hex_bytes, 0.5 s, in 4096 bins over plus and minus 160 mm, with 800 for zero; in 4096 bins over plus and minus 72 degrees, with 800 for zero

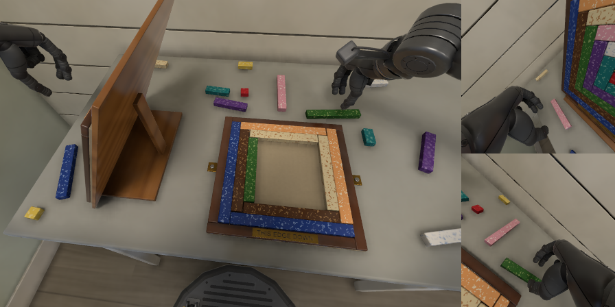R 260 372 397, 0 100 0, 0 0 100, 34, tips 15 22 124, 24 71 125, 6 71 125, -10 40 66, -21 40 59. L -360 286 360, 0 100 1, -28 1 -96, 34, tips 15 -22 125, 24 -72 126, 6 -72 126, -10 -40 66, -21 -38 59. Base. Head 6 47. Camera 1240, -2 84 54, 100 2 0

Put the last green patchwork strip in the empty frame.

7FA81CA118047EF800A038087F280080080C800800800800800800800800800800800800800800800800A41800800800800800800800800800800800800800800800800800800800800
